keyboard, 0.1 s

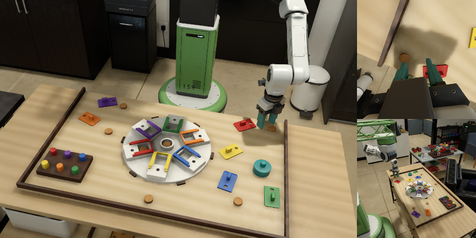R 366 929 1009, -1 100 0, -88 0 -48, 48. Base. Camera 986, 2 67 74, 100 -3 0

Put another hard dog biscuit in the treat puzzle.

> d8 f2 w3
